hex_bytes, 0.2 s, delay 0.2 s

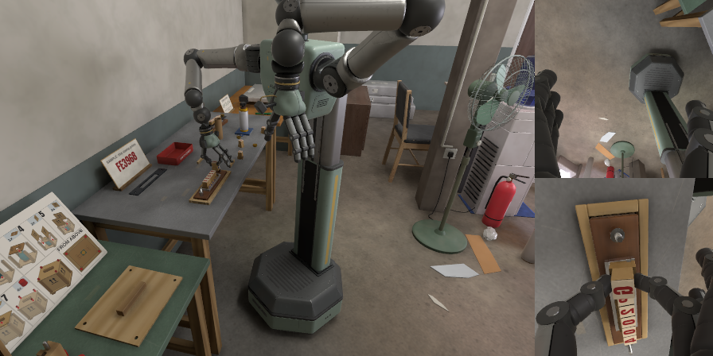R -253 666 1300, 16 99 -5, 96 -17 -22, 16, tips 0 -18 144, 23 78 145, 0 15 146, -23 78 145. L 45 325 739, 0 100 0, -60 0 80, 126, tips 0 76 145, 23 -74 147, 0 -74 147, -23 -74 147. Base. Camera 757, 0 50 87, 100 0 0

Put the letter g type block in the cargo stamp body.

8067FF805800800800FED8008008008008008008008008008008008007FA7FC7FF800800800000800800800800800800800800800800800800800800800
